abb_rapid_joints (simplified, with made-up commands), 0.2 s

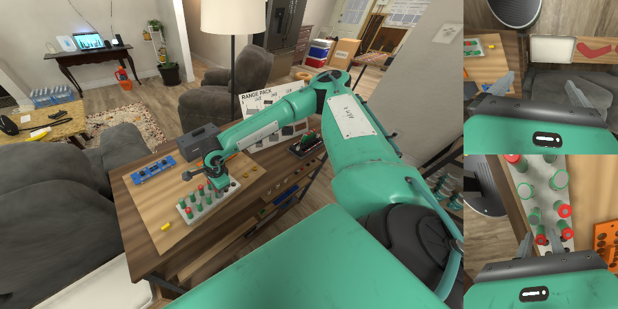R joints 98 39 -115 123 -95 70 -14, 448 -142 65, -1 0 -100, 99 15 -1, 36. L joints 151 69 -123 123 120 -100 50, 405 350 366, 0 0 -100, 0 100 0, 110. Torso joints 626. Base. Head -28 45. Camera 127 -37 599, 63 -33 -71, -46 -89 0
T_ROB_R: MoveAbsJ [98.1,38.8,-114.9,123.3,-95.2,70.0,-14.5], v10, fine, tool0;
T_ROB_R: g_MoveTo 35.7;
T_ROB_L: MoveAbsJ [150.8,69.1,-123.1,122.8,119.8,-100.4,50.4], v10, fine, tool0;
T_ROB_L: g_MoveTo 110.0;
Set_torso [625.8];
Set_base [0.0,0.0,0.0];
Set_head [-27.5,45.0];

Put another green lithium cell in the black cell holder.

T_ROB_R: MoveAbsJ [98.1,39.0,-114.9,123.4,-95.4,69.9,-14.5], v10, fine, tool0;
Set_head [-27.4,45.0];
